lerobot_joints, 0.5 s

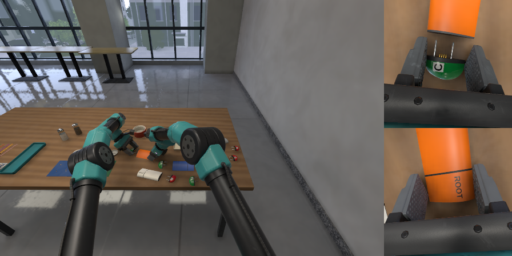R joints -26 72 61 14 32 120, 753 189 21, 18 55 -82, 96 -29 2, 59. L joints 10 72 32 15 87 59, 792 315 24, -12 -59 -79, -95 30 -8, 49. Camera 57 -5 716, 80 -4 -59, -5 -100 0
{"right_j1.pos": -26.1, "right_j2.pos": 72.3, "right_j3.pos": 60.9, "right_j4.pos": 14.3, "right_j5.pos": 32.0, "right_j6.pos": 119.8, "right_grip.pos": 63, "left_j1.pos": 10.4, "left_j2.pos": 71.7, "left_j3.pos": 32.1, "left_j4.pos": 15.0, "left_j5.pos": 86.7, "left_j6.pos": 59.4, "left_grip.pos": 52}

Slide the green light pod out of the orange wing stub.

{"right_j1.pos": -26.5, "right_j2.pos": 71.9, "right_j3.pos": 62.5, "right_j4.pos": 13.0, "right_j5.pos": 29.6, "right_j6.pos": 123.2, "right_grip.pos": 52, "left_j1.pos": 12.2, "left_j2.pos": 71.6, "left_j3.pos": 31.1, "left_j4.pos": 14.6, "left_j5.pos": 88.3, "left_j6.pos": 58.0, "left_grip.pos": 41}
